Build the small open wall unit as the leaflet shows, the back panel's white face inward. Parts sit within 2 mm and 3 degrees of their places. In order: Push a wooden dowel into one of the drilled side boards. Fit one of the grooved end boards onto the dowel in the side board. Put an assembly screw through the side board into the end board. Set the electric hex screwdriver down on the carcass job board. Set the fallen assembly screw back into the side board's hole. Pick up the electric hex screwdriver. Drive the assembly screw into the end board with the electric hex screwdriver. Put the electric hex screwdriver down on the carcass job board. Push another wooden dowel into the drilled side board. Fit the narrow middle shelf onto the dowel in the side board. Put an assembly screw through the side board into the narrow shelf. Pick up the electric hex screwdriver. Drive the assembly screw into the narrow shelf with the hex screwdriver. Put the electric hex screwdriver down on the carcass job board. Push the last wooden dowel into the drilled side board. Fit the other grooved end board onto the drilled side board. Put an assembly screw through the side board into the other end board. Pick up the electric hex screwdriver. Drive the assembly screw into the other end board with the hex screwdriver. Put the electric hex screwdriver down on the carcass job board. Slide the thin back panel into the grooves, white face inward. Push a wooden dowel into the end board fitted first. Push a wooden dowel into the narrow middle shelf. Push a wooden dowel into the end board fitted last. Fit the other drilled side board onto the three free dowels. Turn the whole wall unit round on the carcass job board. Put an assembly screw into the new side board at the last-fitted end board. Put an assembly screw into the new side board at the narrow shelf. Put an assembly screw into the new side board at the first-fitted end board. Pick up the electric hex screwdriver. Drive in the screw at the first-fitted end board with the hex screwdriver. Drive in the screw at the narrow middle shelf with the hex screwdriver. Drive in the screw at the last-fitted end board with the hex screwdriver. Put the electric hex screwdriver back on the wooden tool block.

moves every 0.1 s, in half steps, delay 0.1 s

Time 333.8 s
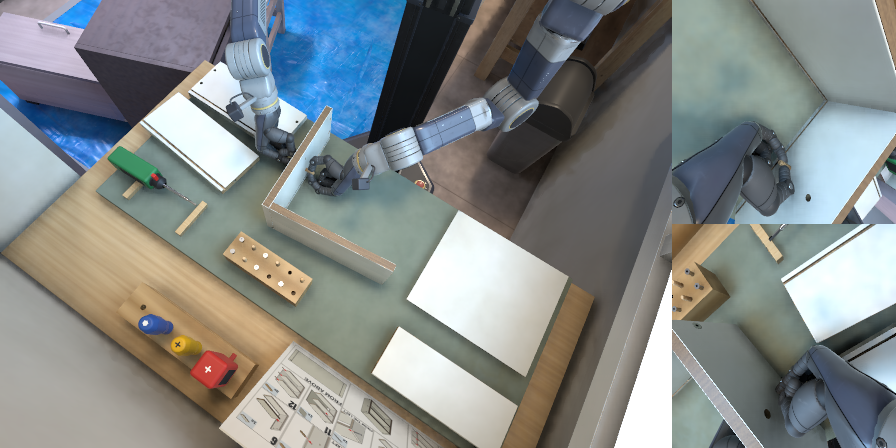C570 R488695358576550458443582494000t521544580i517549625m506544574r490540566l478539560e457644461 L495697354413525542493409541000t517464605i520446608m506455563r490457556l478458551e602670386

L498500504t500501500i500499500r500500501
L499500502t500502500i500498500r500500501
L502502501t500504501i500498500
L502502501t500505501i500497500
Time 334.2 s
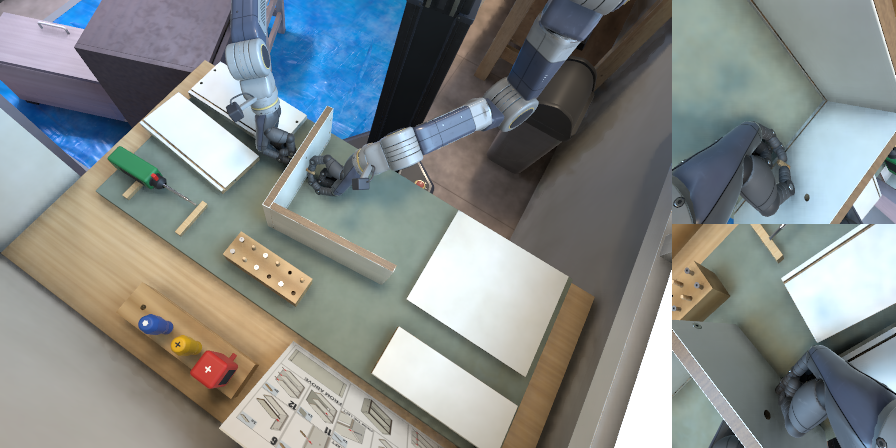C570 R488695358576550459443582494000t521544580i517548625m506544574r490540566l478539560e457644461 L495697354413525542494409541002t517466605i520444608m506455563r490457557l478458551e602670386

Ri500498499 Lt500501500i500497500
R495502504 L502502501i500497500
R492502507 L504502500i500497500
R485502510 L512502495i500497500
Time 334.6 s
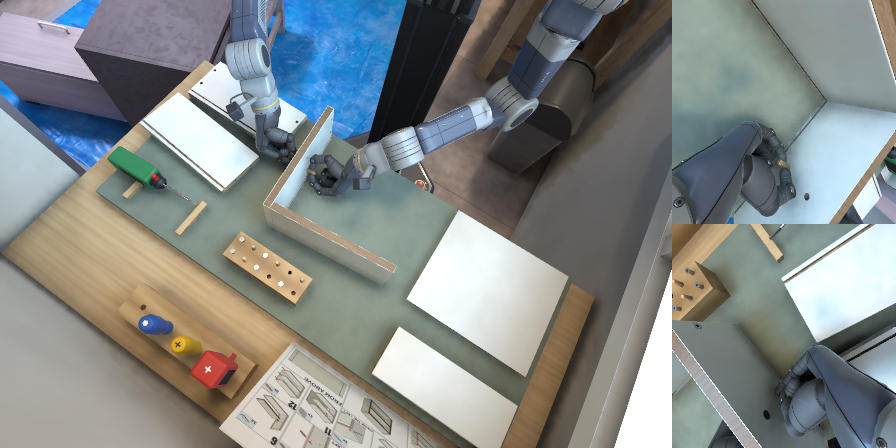C570 R488695358576550459443582493000t521544580i518546624m506544574r490540566l478539560e457644461 L496697354413525542493409541004t517467606i520442607m506455563r490457557l478458551e603670387

R480502512 L521502491
R484502509 L523500490
Ri500501500 L521500491i500498501
R495504504 L512500495
